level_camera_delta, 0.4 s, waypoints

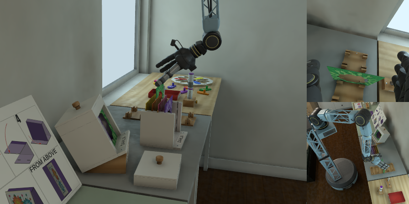R 49 326 1586, -75 64 18, 12 -13 98, 152, tips 0 -95 175, 30 92 177, 0 92 177, -30 93 177. Camera 533, 1 27 96, 100 -4 0

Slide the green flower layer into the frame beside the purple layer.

R493515501500501500500t500500500i500500500m500501500r500501500
